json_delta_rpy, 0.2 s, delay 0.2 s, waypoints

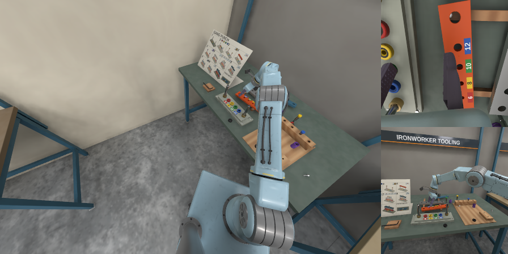R 797 98 95, 16 31 -94, 88 -47 0, 64. Camera 5 210 699, 51 20 -84, 36 -93 0

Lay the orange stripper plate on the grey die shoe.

{"arm": {"position": {"x": 12.5, "y": -55.7, "z": -21.4}, "rotation": {"roll": -7.1, "pitch": 3.1, "yaw": -3.3}}}
